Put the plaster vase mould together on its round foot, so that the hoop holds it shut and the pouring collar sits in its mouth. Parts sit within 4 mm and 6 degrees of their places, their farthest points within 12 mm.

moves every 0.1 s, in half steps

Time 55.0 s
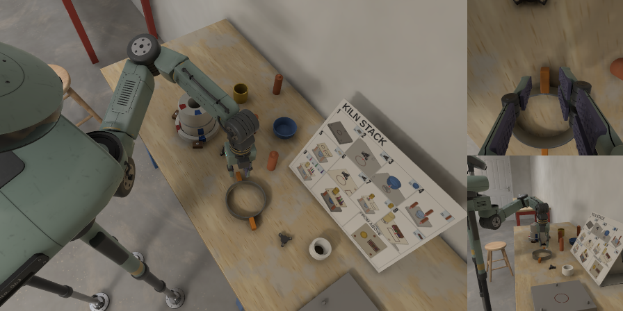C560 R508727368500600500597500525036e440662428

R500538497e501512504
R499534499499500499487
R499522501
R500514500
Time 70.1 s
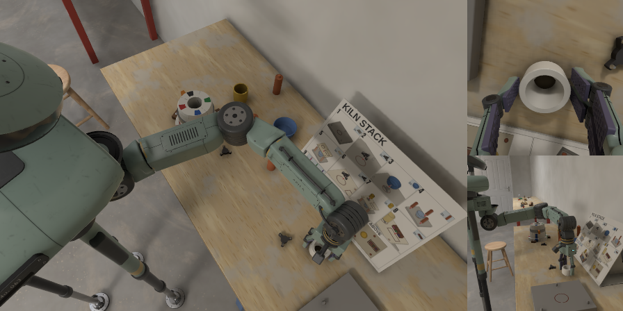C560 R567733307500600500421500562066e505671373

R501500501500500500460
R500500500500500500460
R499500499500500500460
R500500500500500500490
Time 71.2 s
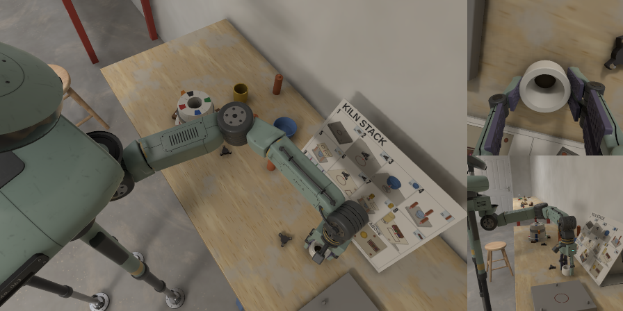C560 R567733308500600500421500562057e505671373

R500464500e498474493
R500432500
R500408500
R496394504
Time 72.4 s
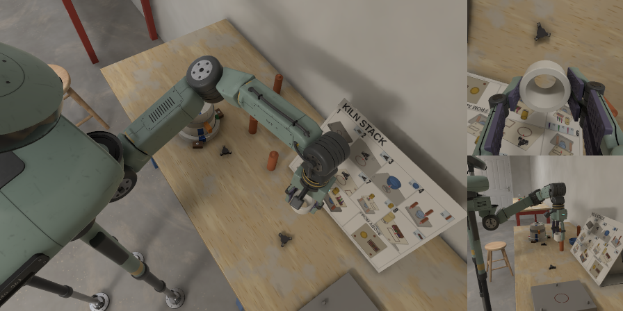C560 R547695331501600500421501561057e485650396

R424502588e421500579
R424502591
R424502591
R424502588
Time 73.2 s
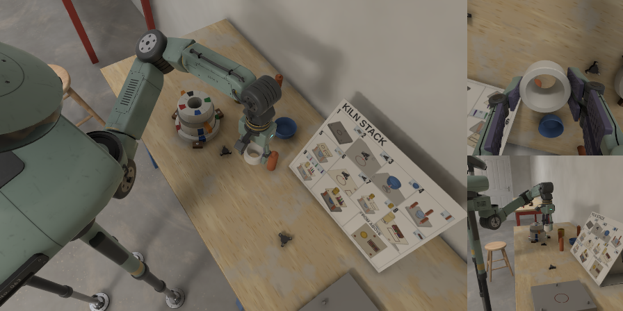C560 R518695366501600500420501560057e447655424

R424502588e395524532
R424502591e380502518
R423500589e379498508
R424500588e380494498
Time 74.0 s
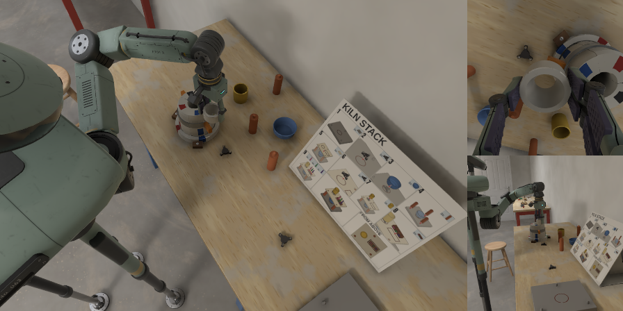C560 R485695405501600500420501560057e399657426

R428500583e413496469
R439504569e429490467
R453508555e447494474
R475508532
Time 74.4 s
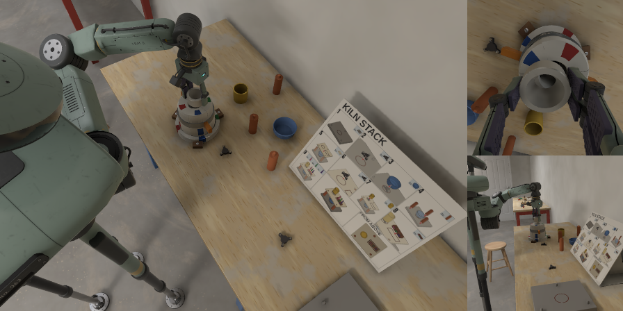C560 R472696420500600500420500560057e384656420

R489508514
R497506503
hold
hold
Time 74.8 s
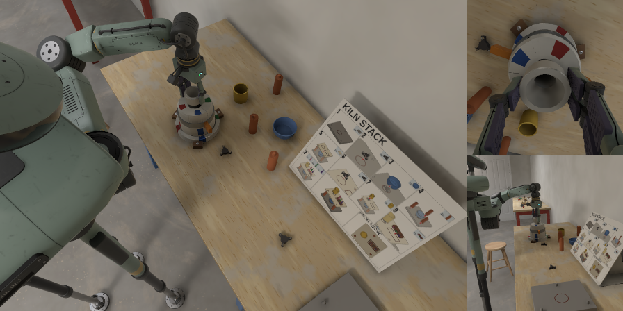C560 R471697422500600500420500560057e383657419

hold
R501508499
R501516499499500499500
R500520500
R499520501
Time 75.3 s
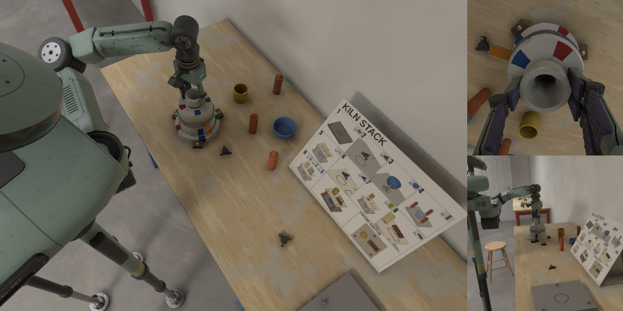C560 R471700422501600500420501560057e382659420

R500516500
R500510500
hold
hold
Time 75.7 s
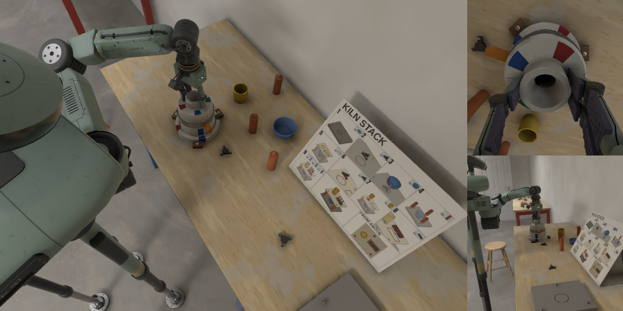C560 R471703422501600500420501560057e382661420

hold
R500500500500500500516
hold
hold
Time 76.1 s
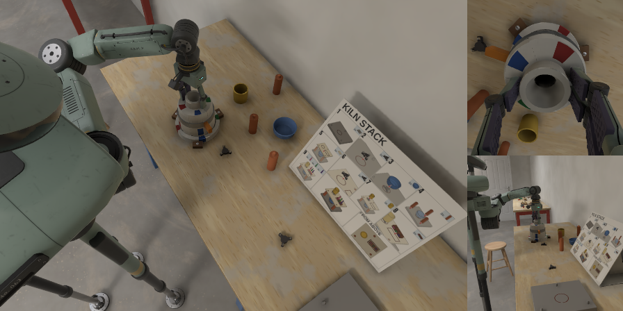C560 R471703422501600500420501560067e382661420

hold
hold
hold
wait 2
R500486500500500500527
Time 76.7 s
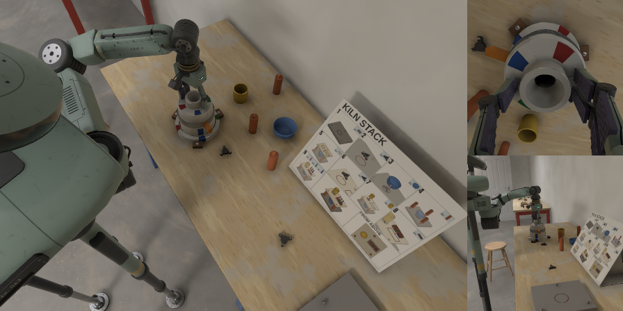C560 R471702422501600500420501560073e382661420

R501468499
R500442497e507470493
R500424500e511458488
R500412500e514454488
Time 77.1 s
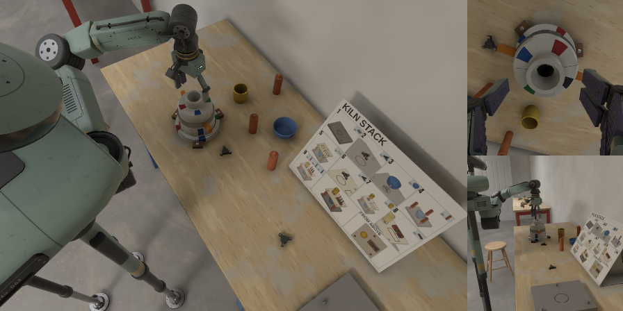C560 R471692422501600500420501560093e383655419

R500414500e515458490
R500432500
R500452500
R500474500
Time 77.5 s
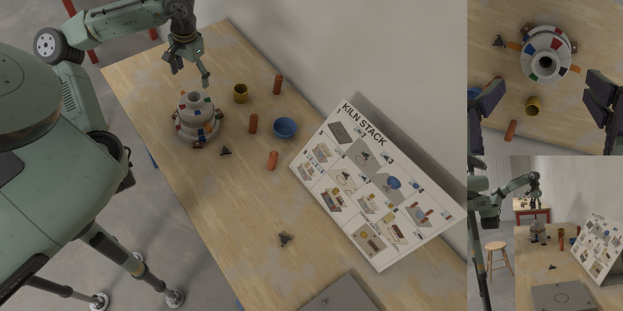C560 R471676422501600500420501560100e386648417

R500486500
hold
hold
hold
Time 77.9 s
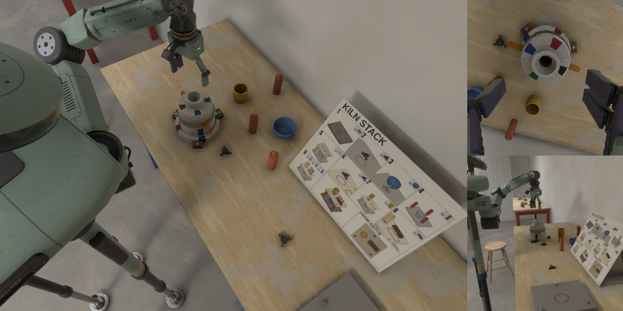C560 R471675422501600500420501560100e386647417

hold
hold
hold
hold
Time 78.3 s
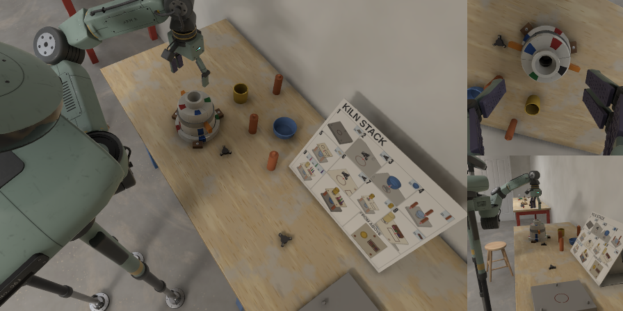C560 R471675422501600500420501560100e386647417

hold
hold
hold
hold
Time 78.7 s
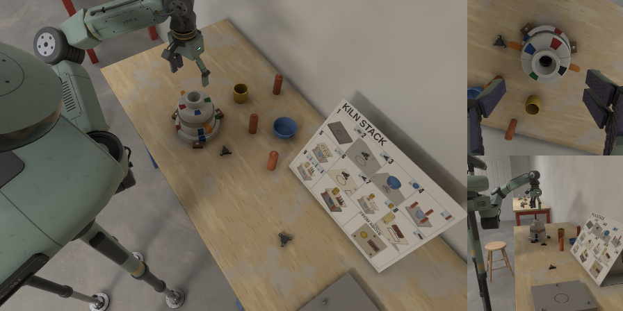C560 R471675422501600500420501560100e386647417

done
